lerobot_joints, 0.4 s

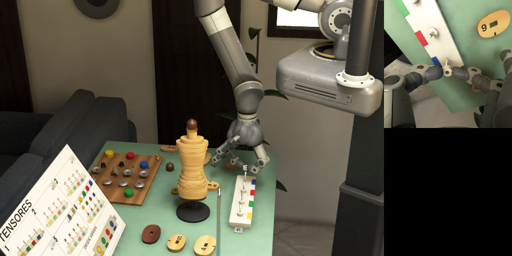R joints -27 66 -9 138 -12 -29 48, 298 66 71, 0 0 -100, 100 0 0, 13, tips 0 -20 157, 30 100 174, 0 16 159, -30 107 171. Torso joints 971. Base. Camera -520 1336 981, 56 -69 -45, -78 -63 -1
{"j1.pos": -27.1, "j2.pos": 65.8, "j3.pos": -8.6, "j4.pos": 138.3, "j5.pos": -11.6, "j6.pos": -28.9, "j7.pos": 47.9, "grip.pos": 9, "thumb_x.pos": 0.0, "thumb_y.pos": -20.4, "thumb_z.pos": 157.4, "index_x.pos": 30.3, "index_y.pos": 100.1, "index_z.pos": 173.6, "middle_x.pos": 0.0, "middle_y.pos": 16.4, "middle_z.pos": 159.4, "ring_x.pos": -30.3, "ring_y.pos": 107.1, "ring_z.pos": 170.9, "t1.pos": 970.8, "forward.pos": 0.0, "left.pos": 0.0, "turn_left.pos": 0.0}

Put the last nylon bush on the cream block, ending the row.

{"j1.pos": -27.8, "j2.pos": 67.6, "j3.pos": -8.6, "j4.pos": 137.6, "j5.pos": -9.9, "j6.pos": -30.6, "j7.pos": 48.1, "grip.pos": 0, "thumb_x.pos": 0.0, "thumb_y.pos": -18.1, "thumb_z.pos": 156.5, "index_x.pos": 30.3, "index_y.pos": 100.4, "index_z.pos": 173.4, "middle_x.pos": 0.0, "middle_y.pos": 13.1, "middle_z.pos": 157.4, "ring_x.pos": -30.3, "ring_y.pos": 111.4, "ring_z.pos": 168.0, "t1.pos": 970.8, "forward.pos": -0.2, "left.pos": 0.0, "turn_left.pos": 0.0}
